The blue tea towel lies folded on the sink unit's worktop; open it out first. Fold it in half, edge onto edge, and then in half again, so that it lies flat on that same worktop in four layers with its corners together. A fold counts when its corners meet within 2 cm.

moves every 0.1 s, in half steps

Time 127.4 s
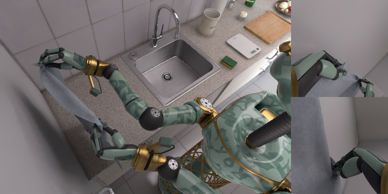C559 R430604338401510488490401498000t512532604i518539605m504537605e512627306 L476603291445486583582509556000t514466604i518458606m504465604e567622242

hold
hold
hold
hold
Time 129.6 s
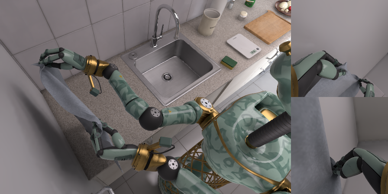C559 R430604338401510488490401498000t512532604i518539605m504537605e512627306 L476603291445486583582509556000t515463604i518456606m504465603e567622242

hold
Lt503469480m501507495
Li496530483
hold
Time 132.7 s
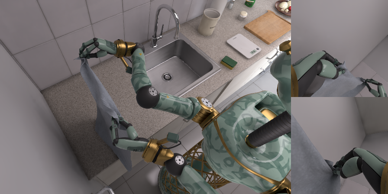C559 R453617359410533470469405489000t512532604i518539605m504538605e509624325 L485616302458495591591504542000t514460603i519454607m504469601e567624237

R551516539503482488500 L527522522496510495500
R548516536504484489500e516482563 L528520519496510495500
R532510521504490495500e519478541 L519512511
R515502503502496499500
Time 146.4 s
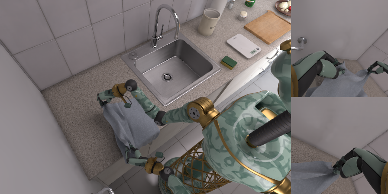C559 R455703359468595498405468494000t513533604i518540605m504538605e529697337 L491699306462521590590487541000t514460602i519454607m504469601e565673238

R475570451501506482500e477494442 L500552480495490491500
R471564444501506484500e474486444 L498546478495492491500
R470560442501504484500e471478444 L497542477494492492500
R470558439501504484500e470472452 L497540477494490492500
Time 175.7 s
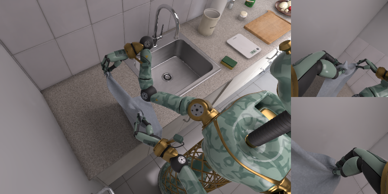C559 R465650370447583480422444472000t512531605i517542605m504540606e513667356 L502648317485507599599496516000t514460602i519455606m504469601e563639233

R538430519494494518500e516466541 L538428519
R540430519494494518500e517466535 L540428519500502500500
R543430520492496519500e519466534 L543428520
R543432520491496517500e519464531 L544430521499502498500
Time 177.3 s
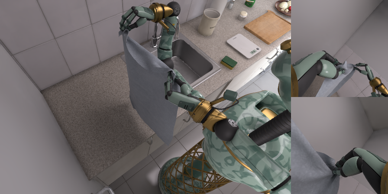C559 R485605380424555464451416477000t512531605i517541605m504540606e528645374 L523602329484503599599498516000t514460602i519455606m504469601e586602245

hold
L504502499
hold
hold
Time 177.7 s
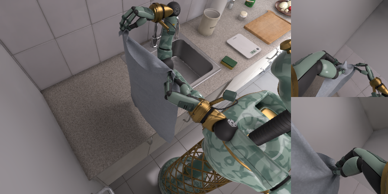C559 R485605380424554464451416477000t512531605i517541605m504540606e528645374 L523603329484503599599498516000t514460602i519455606m504469601e586602245

hold
hold
hold
hold
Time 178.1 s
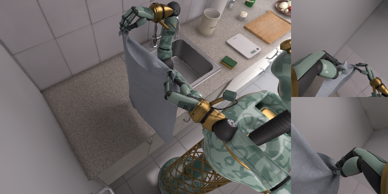C559 R485605380424555464451416477000t512531605i517541605m504540606e528645374 L523603329484503599599498516000t514460602i519455606m504469601e586602245

hold
L506500498
hold
hold
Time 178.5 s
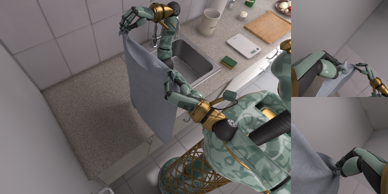C559 R485605380424555464451416477000t512531605i517541605m504540606e528645374 L523603329484503599599498516000t514460602i519455606m504469601e586602245

hold
hold
hold
hold
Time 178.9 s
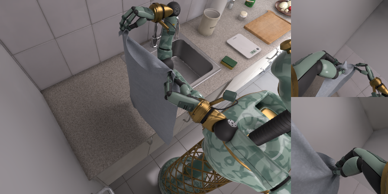C559 R485605380424555464451416477000t512531605i517541605m504540606e528645374 L523603329484503599599498516000t514460602i519455606m504469601e586602245

hold
hold
hold
hold
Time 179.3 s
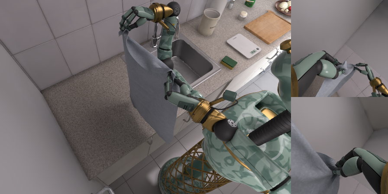C559 R485605380424555464451416477000t512531605i517541605m504540606e528645374 L523603329484503599599498516000t514460602i519455606m504469601e586602245

hold
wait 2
R502514496499502498500 L503514498499502498500
R498530494500502497500 L502530496496502498500
R491536489502500496500 L494540492495504496500
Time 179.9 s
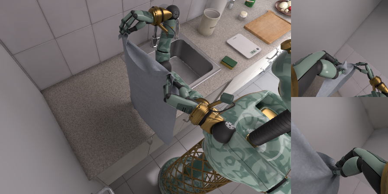C559 R484609380425556465449417477000t512531605i517541605m504539606e526647373 L523607328485505599599497515000t514460602i519455606m504469601e585603244

R486540485504500495500 L489544489495504496500
R477546480504504495500 L479548483
R469550476502506493500 L470552478500498500500
R461554472504506492500 L463558473501496502500
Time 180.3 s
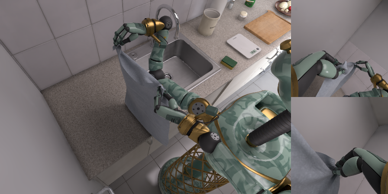C559 R478620376426560468445420477000t512531605i517541605m504539606e519654367 L516618324485507599599497515000t514460602i519455606m504469601e577610239

R455558469504506492500 L459560471501494502500
R454558467504506492500 L458560472501494502500
R455556469504506492500 L458562472501496502500
R457558468502508493500 L457562470501496502500
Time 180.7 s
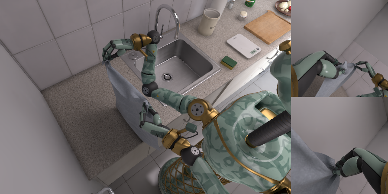C559 R466633369429565473439424478000t512531605i517541605m504539606e514664358 L505632318482505598598497518000t514460602i519455606m504469601e568624234

R457558468502508493500 L458558469501494502500
R459556466504506492500 L460558468497490502500
R459554466504506492500 L463556468491486505500
R461554467504506492500e505540471 L463556468488484504500
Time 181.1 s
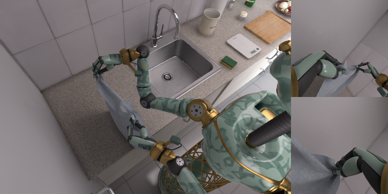C559 R456646362431570479433428480000t512531605i517541605m504539606e512674349 L495644311474508596597501526000t514460602i519455606m504469601e564636232

R461554467503506490500e508536471 L461554467488484504500
R461554467501508492500e507532469 L463554465489484506500
R460554465502508493500 L463556465489482506500
R462554464504506492500 L463556465488482504500
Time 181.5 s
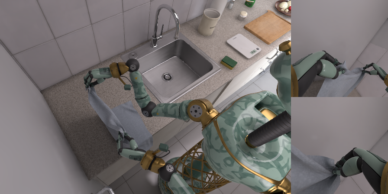C559 R446659354435574484428433482000t512531605i517541605m504539606e514681342 L485657303462515591593507537000t514460602i519455606m504469601e562645233

R465552464503506490500 L466554466488484504500
R469552463501506492500 L470552465484484505500
R472552464502504493500 L473550465478486504500
R476552466502502493500 L475550464478486504500
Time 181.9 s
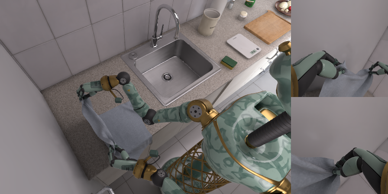C559 R439671347440579487423438484000t512531605i517541605m504540606e515686335 L477669296452525584588516546000t514460602i519455606m504469601e561651236

R476552466502502493500e500506462 L477550464477486506500
R476552466501504494500e496500452 L477552464475486504500
R477548464501504494500e495496458 L479548466477488503500
R488530479 L488528479486492501500
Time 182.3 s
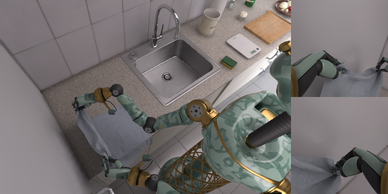C559 R433682339443582489420442485000t512531605i517541605m504540606e516687326 L470680288444537574583526550000t514460602i519455606m504469601e560656239

R499508493502500499500
hold
Lt504472481
hold
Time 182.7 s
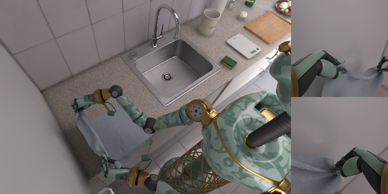C559 R433682339443582490420443485000t512531605i517541605m504540606e516687325 L470681288443538573582526550000t514459602i519454607m504469601e560656240

hold
L508496497
L509496498
hold
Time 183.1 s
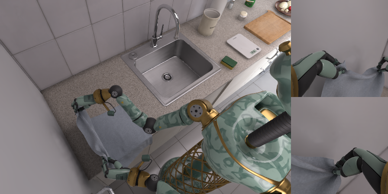C559 R433682339444582490420443485000t512531605i517541605m504540606e516687325 L470680288443538573582526550000t514459602i519454607m504469601e560656240

hold
hold
hold
hold
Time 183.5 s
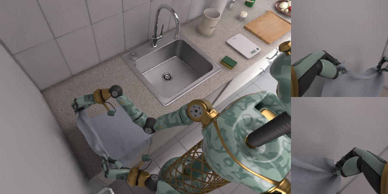C559 R433682339444582490420443485000t512531605i517541605m504540606e516687325 L470680288443538573582526550000t514460602i519454607m504469601e560656240

hold
hold
hold
hold
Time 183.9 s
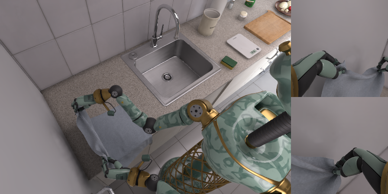C559 R433682339444582490420443485000t512531605i517541605m504540606e516687325 L470680288443538573582526550000t515460602i519454607m504469601e560656240

hold
Re491486485
R506498501e480468458
R504498499e474454444
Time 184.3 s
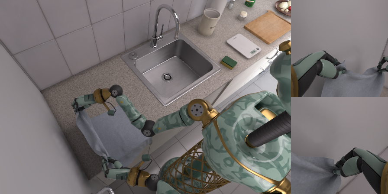C559 R433682340443582490420442485000t512531605i517541605m504539606e514684320 L470680288443538573582526550000t515460602i519454607m504469601e560656240

Re475446448
Re477438457
Re479432463
Re481430472
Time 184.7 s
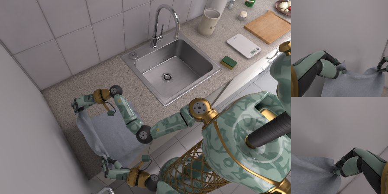C559 R433682339443582489420442485000t512531605i517541605m504539606e510672310 L470680288443538573582526550000t515460602i519454607m504469601e560656240

Re482424481
Re484422492
Re487422503
Re490426510 Le501506507
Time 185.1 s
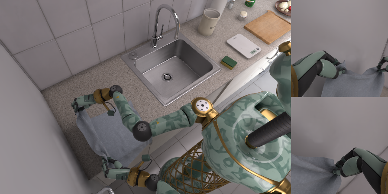C559 R433682340443582489420442485000t512531605i517541605m504539606e507655306 L470680288443538573582526550000t515460602i519454607m504469601e560656240

Re493426521
Re497430528
Re498436537
Re501438547
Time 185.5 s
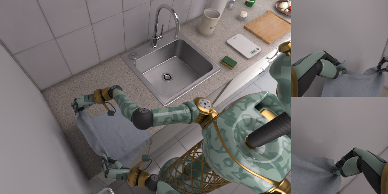C559 R433682339443582490420442485000t512531605i517541605m504539606e506638311 L470680288443538573582526550000t515460602i519454607m504469601e560656240

R504498499e502454542
Re500484523
R506498498499500498500
hold
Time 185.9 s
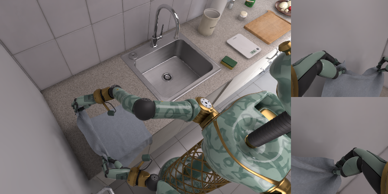C559 R433682339444582489419443485000t512531605i517541605m504539606e507631316 L470680288443538573582526550000t515460602i519454607m504469601e560656240

hold
hold
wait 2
L507496499
hold
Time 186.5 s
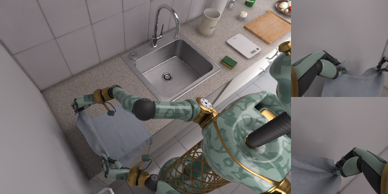C559 R433682339444582489419443485000t512531605i517541605m504539606e507631316 L470680288443538573582526550000t515460602i519454607m504469601e560656240

R504496499e500510503 Le498508507
Re501512502 Le498510507
Re501514502 L507496499501500502500e498508507
Re502516503 Le498508507
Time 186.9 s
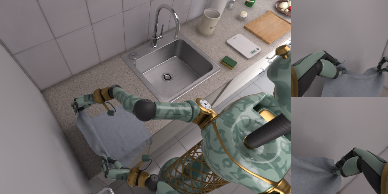C559 R433682339444582489419443485000t512531605i517541605m504539606e508632316 L470680288443537573582527550000t515460602i519454607m504469601e560657239

Re504520502 Le498510507
Re506522501 Le498510507
Re507522502 Le498510507
Re507524502 Le499512508
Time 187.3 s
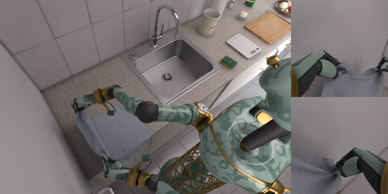C559 R433682339444582489419443485000t512531605i517541605m504539606e510635316 L470680288443537573582527550000t515460602i519454607m504469601e560657239

Re507526502 Le500512510
Re507526502 Le500512510
Re505526504 Le501514512
R504498499501500502500e505528504 Le501514512
